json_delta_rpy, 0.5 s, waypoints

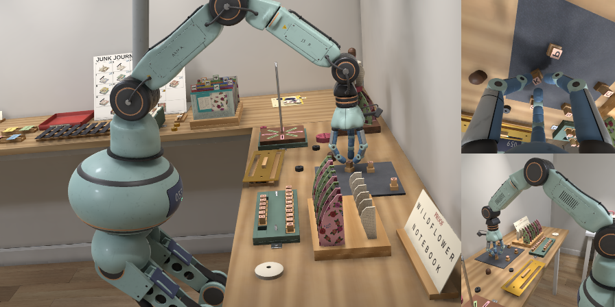R 554 6 50, 0 0 -100, -17 -98 0, 22, tips 0 -19 147, 17 10 147, -17 10 147. Base. Camera 525 -1549 604, -18 93 -31, 98 16 -11

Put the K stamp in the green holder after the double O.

{"arm": {"position": {"x": 0.0, "y": 0.0, "z": -10.0}, "rotation": {"roll": 0.0, "pitch": -0.1, "yaw": 0.0}, "grip": 0.11, "thumb": {"thumb_x": 0.0, "thumb_y": 6.0, "thumb_z": 0.0}, "index": {"index_x": -7.0, "index_y": -4.0, "index_z": 0.0}, "middle": {"middle_x": 5.0, "middle_y": -3.0, "middle_z": 0.0}}, "base": {"forward": 0.1, "left": -0.1, "turn_left": 0.0}}
